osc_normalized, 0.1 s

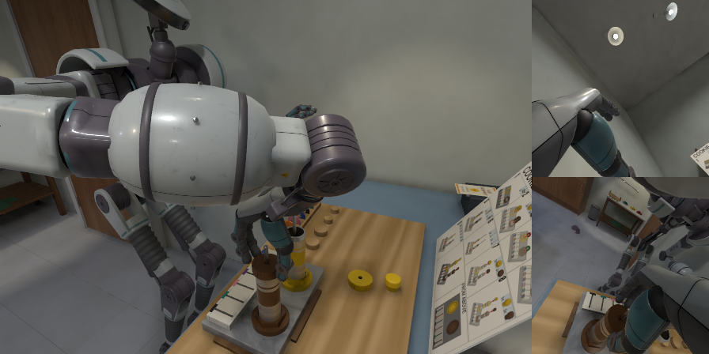R 643 -317 184, 0 1 -100, -96 29 0, 58, tips 21 18 153, 34 97 155, 10 97 155. L 477 314 246, 100 -1 -2, -2 9 -100, 119, tips 21 14 152, 30 -130 154, 6 -130 154. Base. Camera 876 -690 543, -47 79 -40, 87 49 -5

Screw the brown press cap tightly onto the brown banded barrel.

[-0.001, -0.002, -0.001, 0.002, 0.002, 0.318, 0.02, 0.000, 0.000, 0.000, 0.000, 0.000, 0.000, 0.000, 0.000, 0.000, 0.000, 0.000, 0.000, 0.000, 0.000, 0.000, -1.00, 0.000, 0.000, 0.000, 0.000, 0.000, 0.000, 0.000, 0.000, 0.000, 0.000, 0.000, 0.000]
